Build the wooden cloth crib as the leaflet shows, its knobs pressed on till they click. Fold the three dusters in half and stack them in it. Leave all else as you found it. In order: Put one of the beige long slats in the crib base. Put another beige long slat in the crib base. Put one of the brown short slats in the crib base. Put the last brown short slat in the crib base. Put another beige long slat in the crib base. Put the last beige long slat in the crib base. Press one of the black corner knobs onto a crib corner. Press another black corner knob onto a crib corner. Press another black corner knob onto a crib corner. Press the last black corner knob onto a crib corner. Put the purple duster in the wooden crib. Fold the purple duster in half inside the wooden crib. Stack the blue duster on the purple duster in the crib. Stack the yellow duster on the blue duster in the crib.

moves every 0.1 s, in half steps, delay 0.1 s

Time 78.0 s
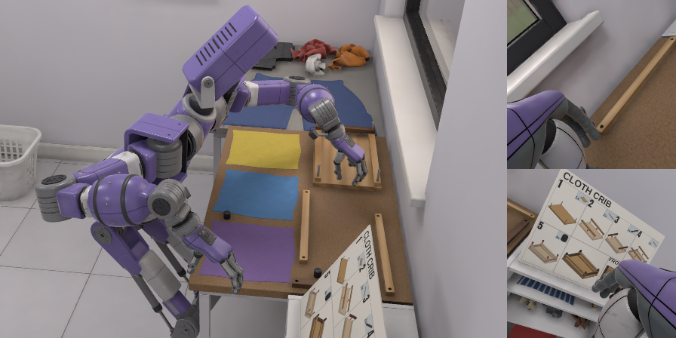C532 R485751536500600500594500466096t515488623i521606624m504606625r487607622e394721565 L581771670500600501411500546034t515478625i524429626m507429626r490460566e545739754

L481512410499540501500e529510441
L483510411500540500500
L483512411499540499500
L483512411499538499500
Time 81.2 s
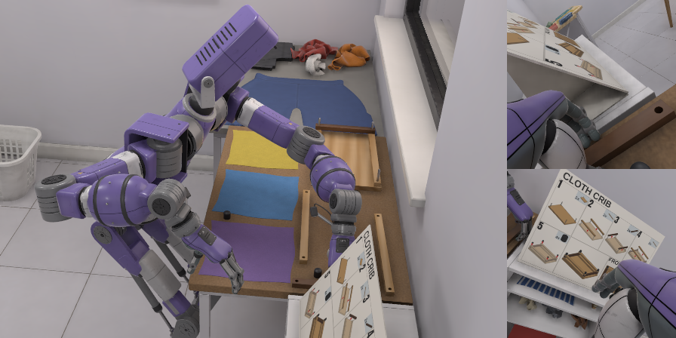C532 R485751536500600500594500466096t515488623i521606624m504606625r487607622e394720565 L563798583500600500510500599034t515478625i524429626m507429626r490460566e547746678

Lt500499499
Lt500494499i500505499m500503499
Lt500493500i500507500m500506500
Lt500495500
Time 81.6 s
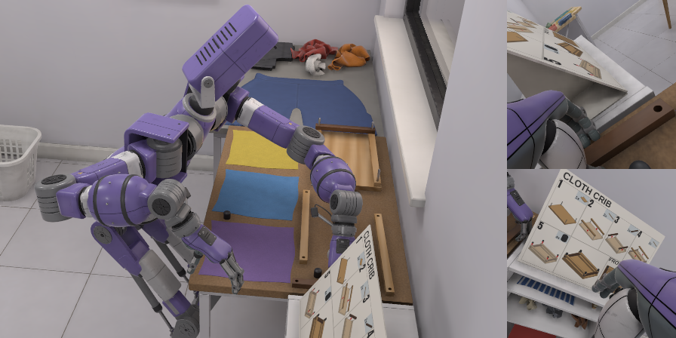C532 R485751536500600500594500466096t515488623i521606624m504606625r487607622e394720565 L563798583500600500510500599030t515476624i524431625m507430625r490460566e547746677

Lt500495500m500504500
Lt501488497i499506498m499505498r500500499
Lt502479493i498511496m499509496r500500497
Lt500499500i499500500m500501500r500500501
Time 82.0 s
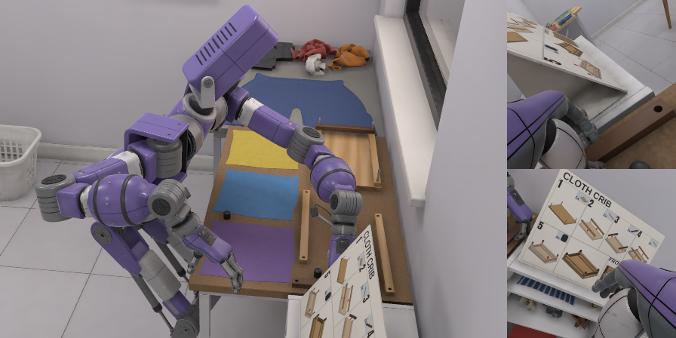C532 R485751536500600500594500466096t515488623i521606624m504606625r487607622e394720565 L563798583500600500510500599019t515470624i524436625m506436625r490460565e547746677

Lm500500501r500500501
Lt500498500i500502500m500501500
Lt500491497i500505498m500504498r500500498
Lt501490497r500500497
L501498501t500494498i500503499m500502499
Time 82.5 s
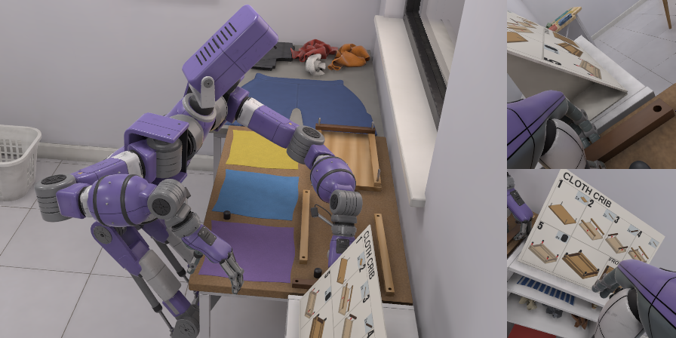C532 R485751536500600500594500466096t515488623i521606624m504606625r487607622e394720565 L563798583500600500510500599019t515470624i524436625m506436625r490460565e547746677

L500486503t501494498r500500497
L502472504500498500500t501490498i499505499m499504499r500500497
L502456507t501488497i499506498m500505498
L503446517m500506498r500499497
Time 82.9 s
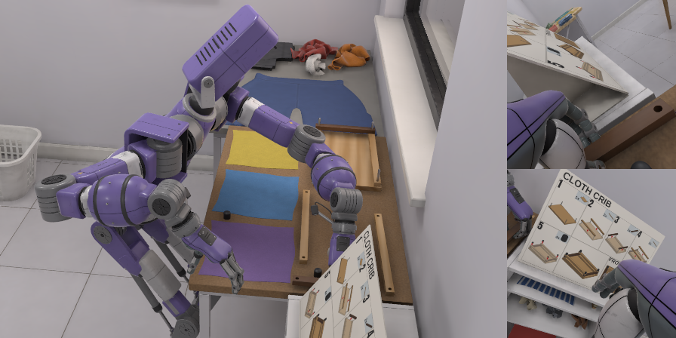C532 R485751536500600500594500466096t515488623i521606624m504606625r487607622e394720565 L563796583500600500510500599018t515469624i524436625m506436625r490460562e548745678

L509446542501500499500
L516456568t501491498i499505499m499505499r500499497
L520466586m499504499e533486587
L522474593t501492498r500499498e527488593
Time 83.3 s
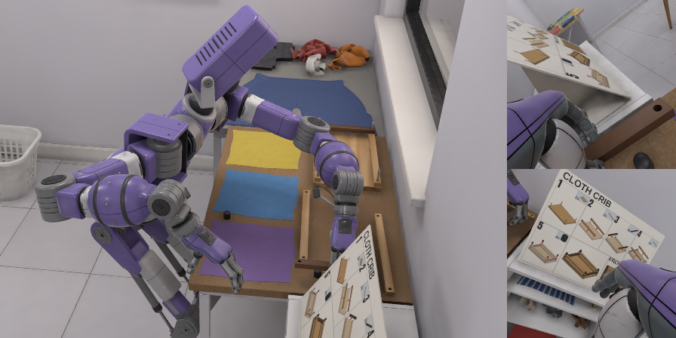C532 R485751536500600500594500466096t515488623i521606624m504606625r487607622e394720565 L565786591501600500510500600018t515469624i524436625m506436625r490459558e553741687

L525476599t501494498i500504499m500503498e522490596
L522476596t501496499i500503499m500502499e513494590
L523476597t501497499i500502499r500500501e507494590
L523476600t500496499r500501502e503492589
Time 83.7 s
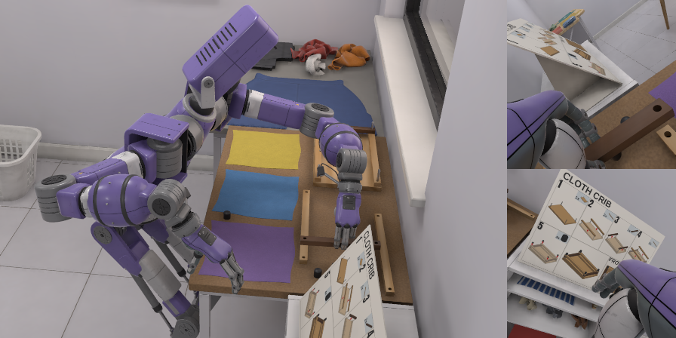C532 R485751536500600500594500466096t515488623i521606624m504606625r487607622e394721565 L569780610501600500509500600018t515470624i524436625m506436625r490458557e557739706

L525480599t500493498i499503499e498492586
L522482596t501490498i499504500m500504499r500500501e492494584
L520488597t501488497i499506499m500505498r500499499e488496582
L519494601r500499498e482498585
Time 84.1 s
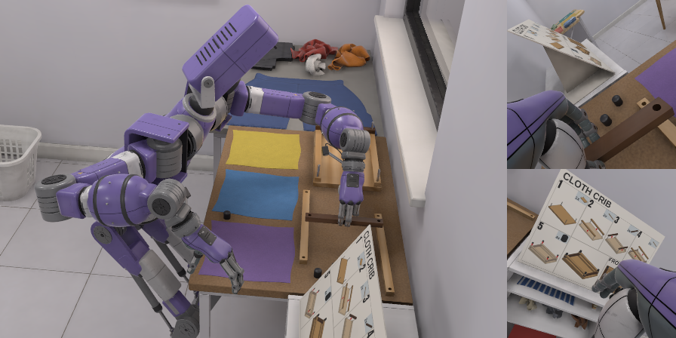C532 R485751536500600500594500466096t515488623i521606624m504606625r487607622e394720565 L574776630501600500510500600018t515469624i524436625m506436625r490459558e557737724

L518498600t501492497i500505498m500504498r500499498e478498581
L519498599499500501500t500494499i500504499m500503499e473500577
L520500603t500496499i500503499m500502499e468496580
L519500601t500494499r500501501
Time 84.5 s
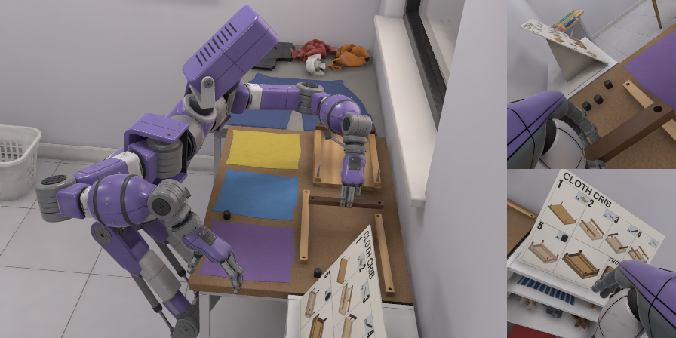C532 R485751536500600500594500466096t515488623i521606624m504606625r487607622e394721565 L578775651501600499510501600018t515469624i524437625m506436625r490457556e552737741

L518500600
L519500601t501495499i499502500m500502500r500501502
L519500599t501496499r500500502
L519500601t501497499m500502500r500500502
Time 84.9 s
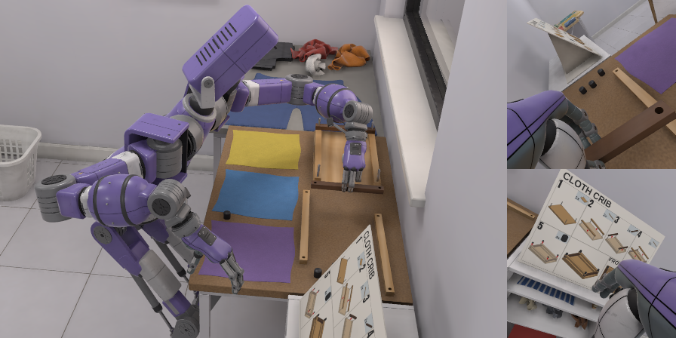C532 R485751536500600500594500466096t515488623i521606624m504606625r487607622e394721565 L581775671500600499510501600019t515470624i524436625m506436625r490458557e545736755

L518500600500500500500t500498499i500502499m500501499r500501503
L520500600
L517500589t500498500i500501500r500501503e468486536
L514500572t500496499i500501500e474486527
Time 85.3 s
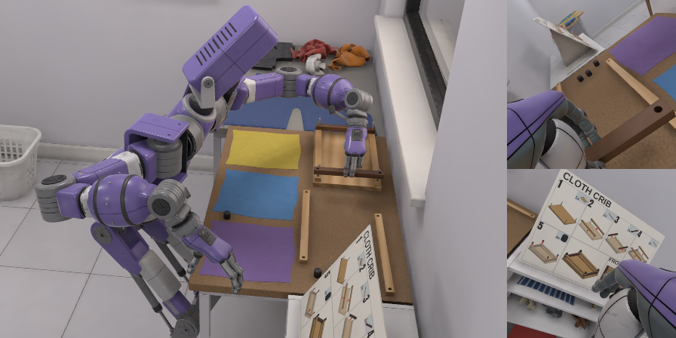C532 R485751536500600500594500466096t515488623i521606624m504606625r487607622e394721565 L585775692500600499509501600019t516471624i524436625m506436625r490459561e537735766

L510500554t501491498i499504499m500503499e483490517
L508500538t501489497i499505498m500505499r500499498e489494512
L505502521t501491498m500504499
Lt501492498i500504499r500500497
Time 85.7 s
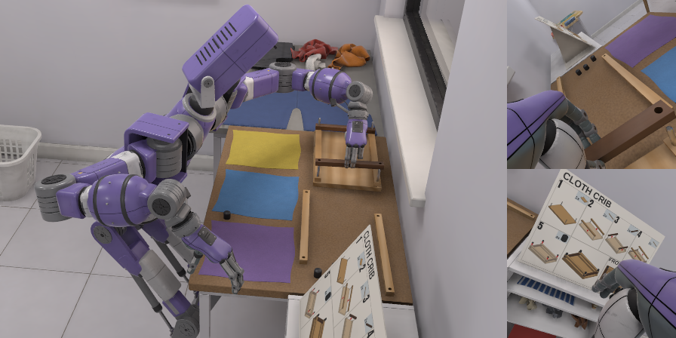C532 R485751536500600500594500466096t515488623i521606624m504606625r487607622e394721565 L587775704500600499509501600018t516469624i523436625m506436625r490459562e533733770

Lt501493498r500499497
hold
Lt500494499i499503499m500502499r500499498
L500500500t500495499
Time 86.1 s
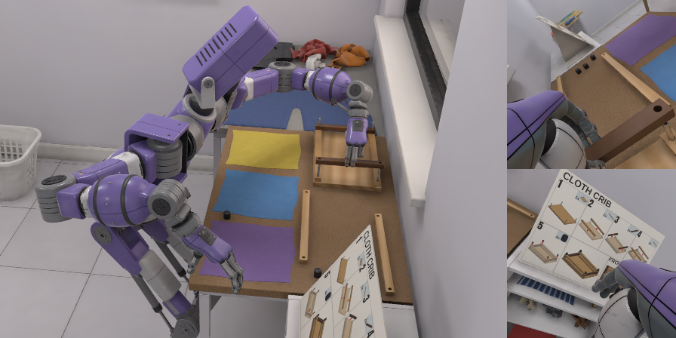C532 R485751536500600500594500466096t515488623i521606624m504606625r487607622e394721565 L588775705500600499509501600018t516470624i524436625m507436625r490458558e533733770

L500502503499502499500r500500501
L502506504t500496499i500502500
L502508507497502500500r500501502
L502508504
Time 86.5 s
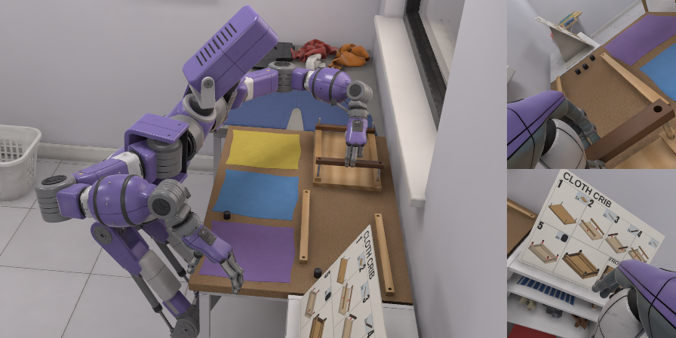C532 R485751536500600500594500466096t515488623i521606624m504606625r487607622e394721565 L588776705501600498510502599019t516470624i523436625m507436625r490458558e533733771

L500504503499500499500m499501500
L500504500t500497499i500502499r500500501
L500504500t500498500r500500502
L500506500i500501500
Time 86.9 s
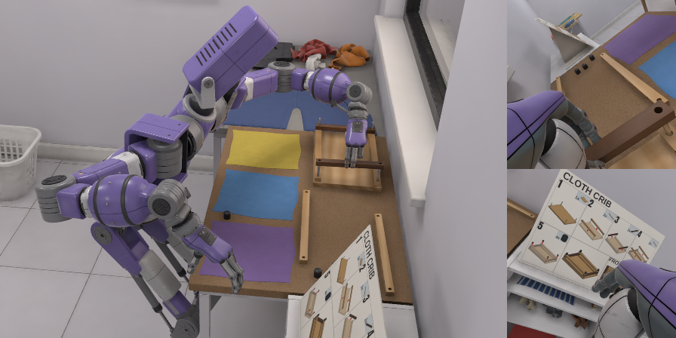C532 R485751536500600500594500466096t515488623i521606624m504606625r487607622e394721565 L588777706501600497511503599019t516470624i524436626m506436625r490459559e532733771

L500506500t500496499r500501502
L500506500i500502500r500500501
L500506500m500502499
L500506500t500497499
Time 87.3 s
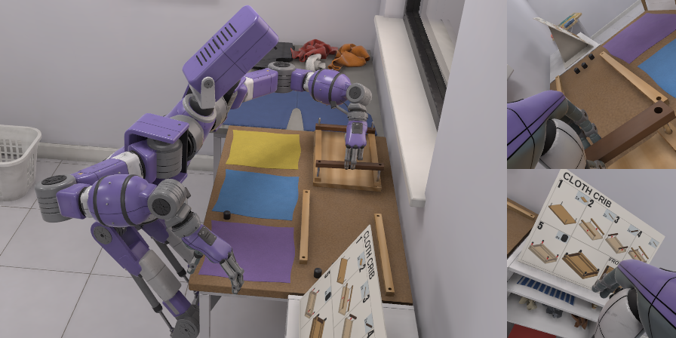C532 R485751536500600500594500466096t515488623i521606624m504606625r487607622e394721565 L588778706501600497511503599019t516470624i524436626m506436625r490459562e532733771

L500506500
Lt500498500m500501500r500501501
hold
hold
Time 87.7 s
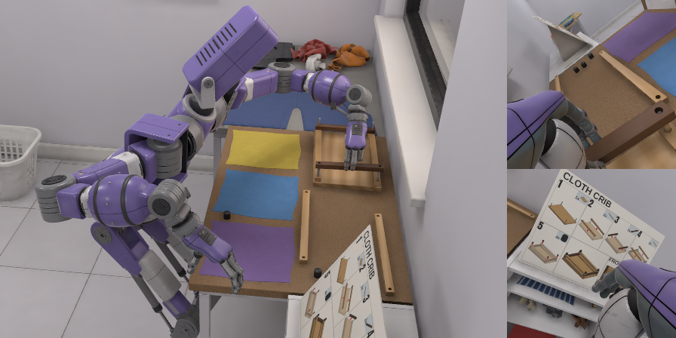C532 R485751536500600500594500466096t515488623i521606624m504606625r487607622e394721565 L588779706501600497511503599019t515471624i524436626m506436625r490459562e532734771

L500502500500500503500r500500501
L501506501499500507500
L501510501
L500512500500500503500r500500501
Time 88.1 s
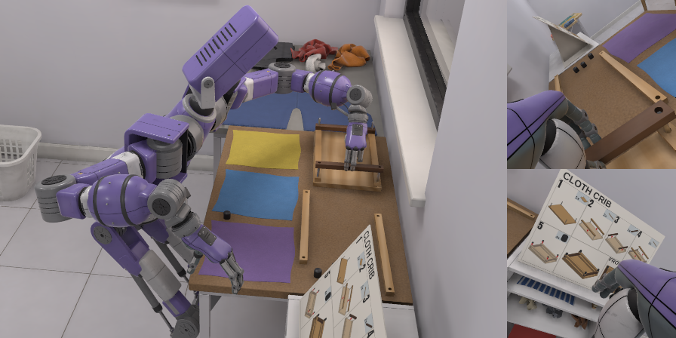C532 R485751536500600500594500466096t515488623i521606624m504606625r487607622e394721565 L588780706499600497510503599020t515471625i524436626m506436625r490460563e533734770

L500514500
L500518500
L500518500
L500518500
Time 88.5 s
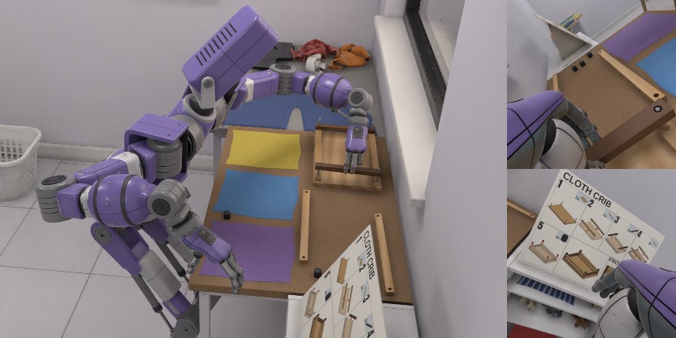C532 R485751536500600500594500466096t515488623i521606624m504606625r487607622e394721565 L588783706498600497510503599020t515471625i524436626m506436625r490460564e533735770

L500520500
L500520500
L500516500
L500512500
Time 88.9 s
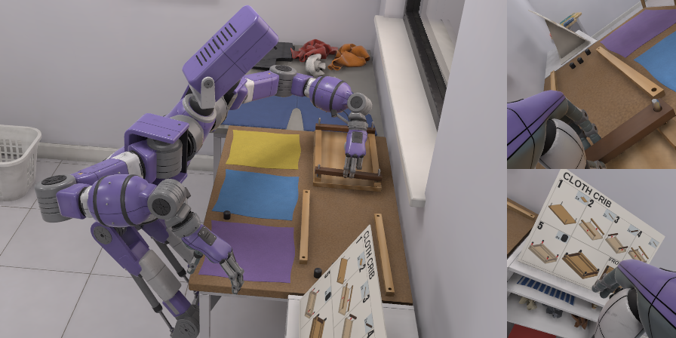C532 R485751536500600500594500466096t515488623i521606624m504606625r487607622e394721565 L588787706498600497510503599020t515471625i524436626m506436625r490460564e533736770

L500510500
L500508500
hold
hold
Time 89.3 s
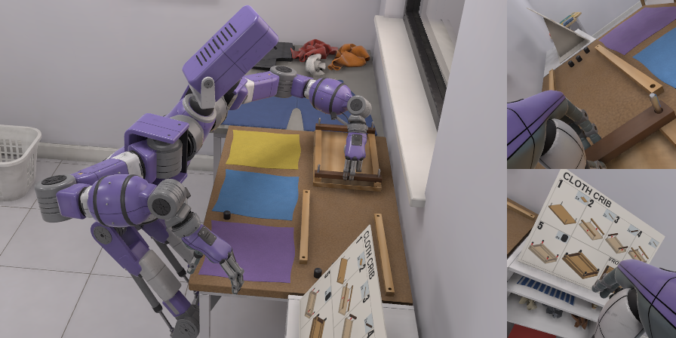C532 R485751536500600500594500466096t515488623i521606624m504606625r487607622e394721565 L588789706498600497510503599019t515471625i524436626m506436625r490460564e533737770

hold
Lt500499500i500501500
Lt500499500i500500501m500500501
Lt500501500i500499500m500499500
Lt500502500i500498500m500498500
Lt500503500i500497499m500497499
Lt500503500i500497500m500496500
Lt500505500i500494500m500495500r500500501
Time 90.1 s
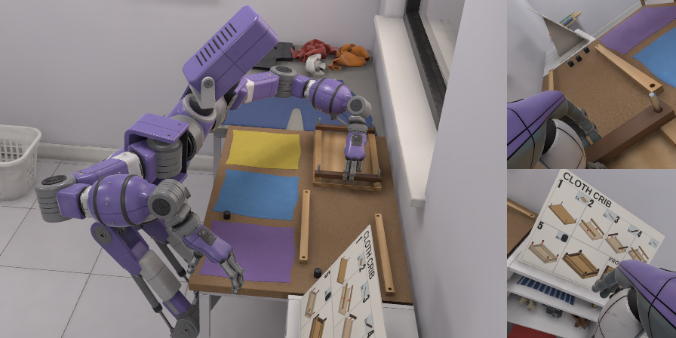C532 R485751536500600500594500466096t515488623i521606624m504606625r487607622e394721565 L588789706498600497510503599024t515473625i524434626m506434625r490460564e533737770

hold
Lr500500501
Li499499499r500500501
hold
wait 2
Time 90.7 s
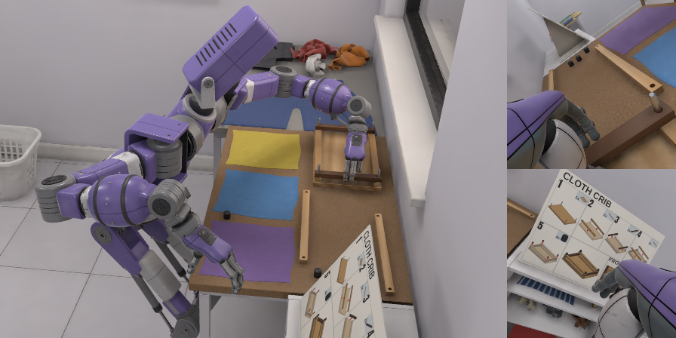C532 R485751536500600500594500466096t515488623i521606624m504606625r487607622e394721565 L588789706498600497510503599033t515478625i523429625m506429625r490460566e533737770

hold
L500488500501496499500
L500472497504492498500
L498458493504488498500
L501456484504484498500
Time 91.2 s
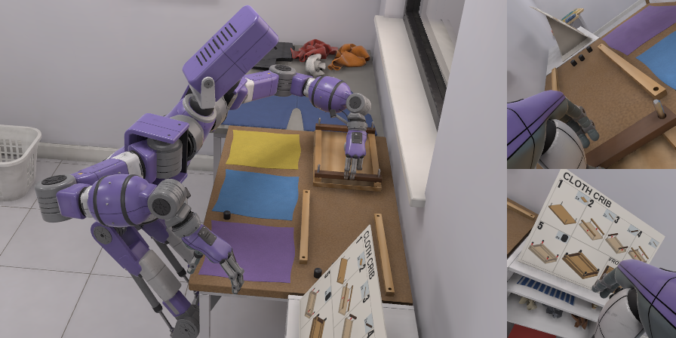C532 R485751536500600500594500466096t515488623i521606624m504606625r487607622e394721565 L588786706499600499507501600033t515478625i523429625m506429625r490460566e533736770

L504468467503476497500
L508482452501468499500
L507492440500464500500
L509496439500464500500
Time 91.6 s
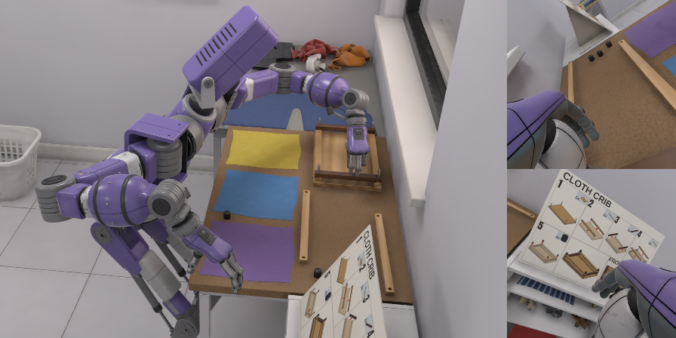C532 R485751536500600500594500466096t515488623i521606624m504606625r487607622e394721565 L589780699500600500488500599033t515478625i523429625m506429625r490460566e533734770

L509496439500464500500e518494484
L509496439499464499500e521498478
L509496439499464499500e521498478
L509498439500464500500e525504471
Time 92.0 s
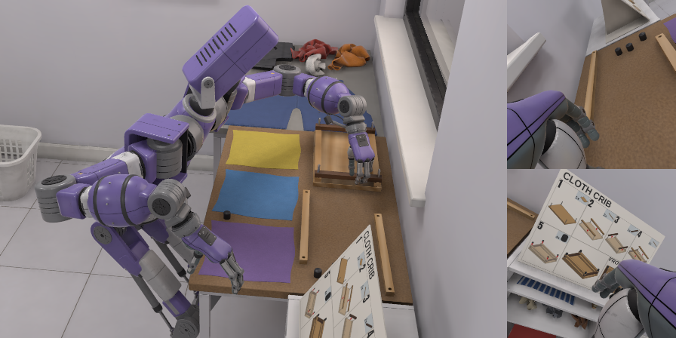C532 R485751536500600500594500466096t515488623i521606624m504606625r487607622e394721565 L591779686500600500464500593033t515478625i523429625m506429625r490460566e537734767

L509498439500464500500
L509496439500464500500
L507496440500464500500
L507496440499464499500
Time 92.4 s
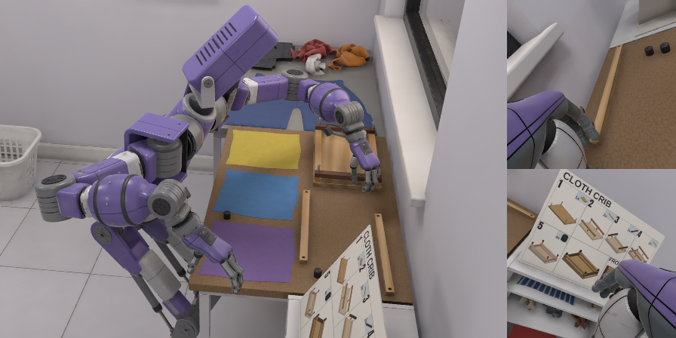C532 R485751536500600500594500466096t515488623i521606624m504606625r487607622e394720565 L593778674500600501441499581033t515478625i523429625m506429625r490460566e542735760

L509500436499462499500
L511504433500462500500
L514508428500462500500
L515512423500464500500
